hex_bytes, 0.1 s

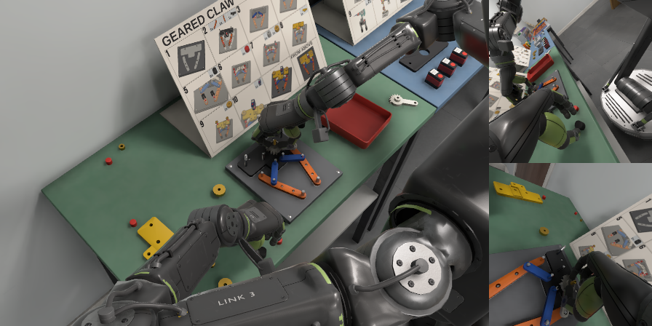R 70 878 655, -1 100 1, -99 -1 14, 4, tips 18 33 106, 19 59 108, 6 45 63, -10 42 56, -22 42 51. L 39 870 406, 1 100 -1, -71 0 -71, 25, tips 15 -26 125, 23 -67 125, 6 -67 125, -10 -40 66, -21 -39 60. Base. Camera 915, 0 82 57, 100 0 0

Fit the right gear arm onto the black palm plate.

800801827800800800FFF800800800800800800800800800800800800800800800800800800800800800BBC800800800800800800800800800800800800800800800800800800
